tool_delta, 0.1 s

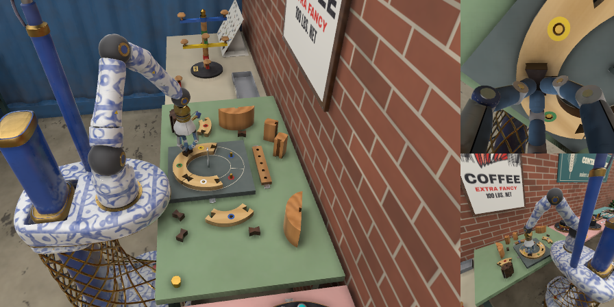R -202 983 1145, 0 100 0, 41 0 -91, 5, tips 0 -10 146, 11 6 146, -8 4 147. Base. Camera 1068, -1 67 74, 100 2 0

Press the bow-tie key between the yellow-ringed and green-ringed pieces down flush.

R500500500500500500495t500504500i497498500m504498500 B500500500
